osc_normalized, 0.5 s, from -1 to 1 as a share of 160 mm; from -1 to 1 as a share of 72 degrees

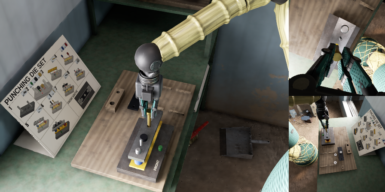R 627 -99 232, 0 0 -100, -98 -19 0, 18. Camera 354 596 1080, 27 -64 -72, -93 -37 -1

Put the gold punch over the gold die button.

[0.006, 0.004, -0.062, 0.000, 0.000, 0.000, 0.84]
